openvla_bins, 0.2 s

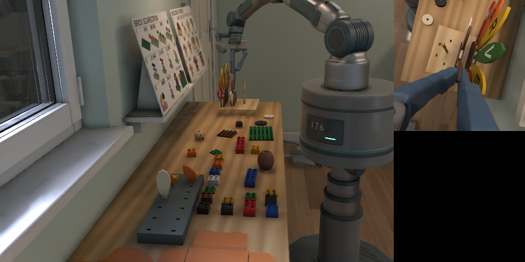R 183 -294 2106, -3 100 3, -98 -4 21, 4. Base. Camera 569, -4 -95 -31

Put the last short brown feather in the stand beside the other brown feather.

128 132 128 128 128 128 0 128 128 128
